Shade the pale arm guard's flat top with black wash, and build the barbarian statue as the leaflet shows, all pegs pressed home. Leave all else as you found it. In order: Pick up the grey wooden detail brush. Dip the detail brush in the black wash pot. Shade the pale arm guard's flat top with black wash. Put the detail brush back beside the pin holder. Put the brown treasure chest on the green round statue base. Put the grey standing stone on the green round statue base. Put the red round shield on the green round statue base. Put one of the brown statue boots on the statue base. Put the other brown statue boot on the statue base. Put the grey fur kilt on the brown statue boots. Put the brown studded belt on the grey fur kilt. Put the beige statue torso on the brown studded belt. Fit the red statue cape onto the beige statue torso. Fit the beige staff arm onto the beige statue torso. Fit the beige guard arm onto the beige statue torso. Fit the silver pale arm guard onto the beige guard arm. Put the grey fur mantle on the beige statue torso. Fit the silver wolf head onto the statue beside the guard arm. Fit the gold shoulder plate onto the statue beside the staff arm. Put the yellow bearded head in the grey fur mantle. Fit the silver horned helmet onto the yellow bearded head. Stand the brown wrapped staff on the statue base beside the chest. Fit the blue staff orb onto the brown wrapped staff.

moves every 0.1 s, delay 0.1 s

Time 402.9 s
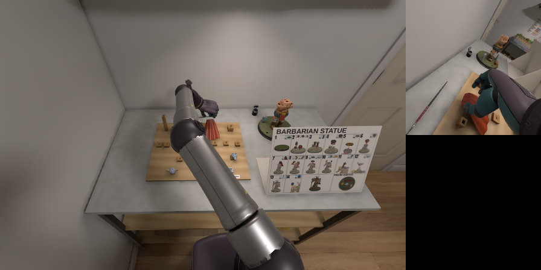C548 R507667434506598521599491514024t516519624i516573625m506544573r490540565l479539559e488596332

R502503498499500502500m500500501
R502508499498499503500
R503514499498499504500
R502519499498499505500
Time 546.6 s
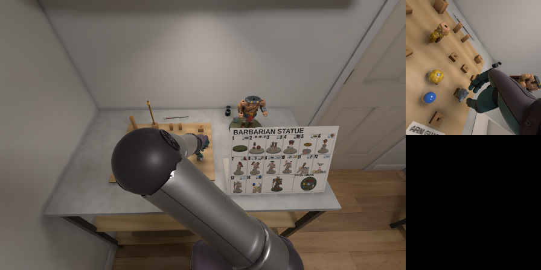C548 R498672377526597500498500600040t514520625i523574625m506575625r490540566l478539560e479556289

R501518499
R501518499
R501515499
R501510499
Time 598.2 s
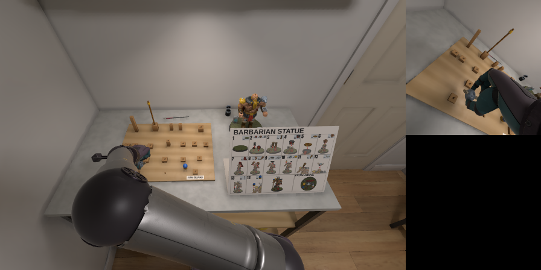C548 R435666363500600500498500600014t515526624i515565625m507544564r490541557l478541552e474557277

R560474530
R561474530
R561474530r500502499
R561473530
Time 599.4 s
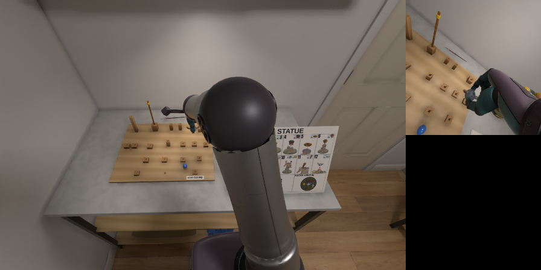C548 R494641394500600499496501600014t515526624i515565625m507545562r490543555l478542551e517537297

R561473530
R561473530
R561473530
R562474530500499500500
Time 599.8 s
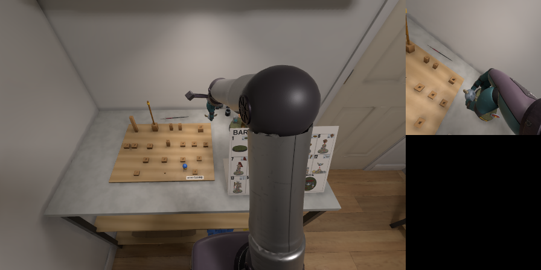C548 R517631406500600499496501600014t515526624i515565625m507545562r490543555l478542551e530537301

R562474530
R561474531
R561474530
R560473530
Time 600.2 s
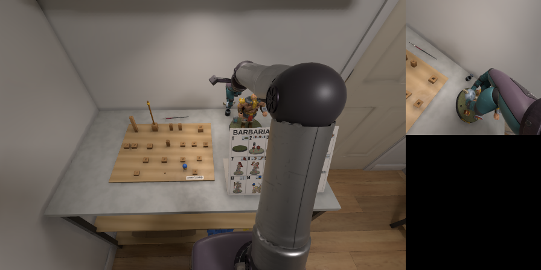C548 R534623415500600499495501600014t515526624i515565625m507545562r490543555l478542551e540540306

R559474529
R556476528
R548482523501499500500
R537491516
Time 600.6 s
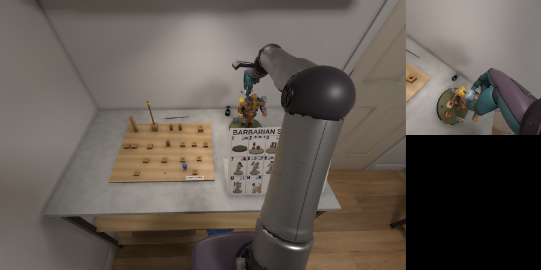C548 R556615426500600499494501600014t515526624i515565625m507545562r490543555l478542551e549545313

R524501509
R512510502
R504514499
R501512498
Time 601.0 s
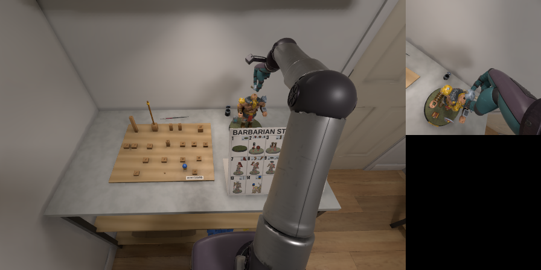C548 R558618430500600500493500600014t515526624i515565625m507545562r490543555l478542551e549549317

R500507498
hold
hold
hold
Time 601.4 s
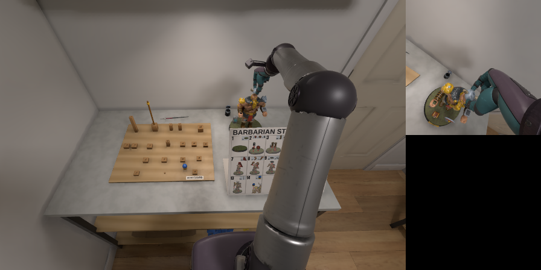C548 R558620429500600500493500600014t515526624i515565625m507545562r490543555l478542551e549549317

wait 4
R500500499499500500500
hold
hold
R500499498
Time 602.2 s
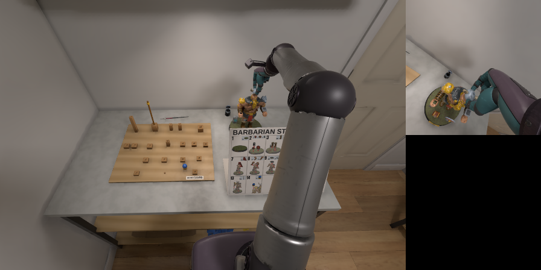C548 R561619428500600499494501600014t515526624i515565625m507545562r490543555l478542551e552548316

hold
hold
R500500499500502500500
R500501499499504500500
R500502499498505500500
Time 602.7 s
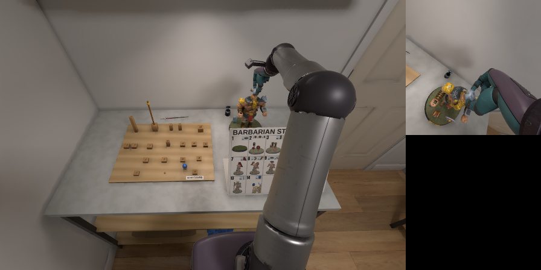C548 R561619428500600499496501600014t515526624i515565625m507545562r490543555l478542551e551548316

R500503499498506500500
R500503498498505500500t502516495i502485496
hold
R501500498499502500500
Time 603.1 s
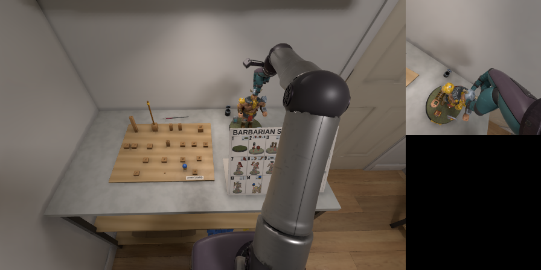C548 R558622429500600497500503600014t515526624i515566625m507545562r490543555l478542551e547550318

hold
hold
R500500499
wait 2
R500499499
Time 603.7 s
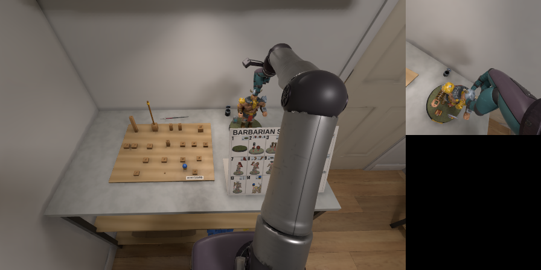C548 R558622429500600496502504600013t516527624i515566625m507545562r490543555l478542551e547550318

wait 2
R500499500
R501500500
R501501500
R501502499
R500502499
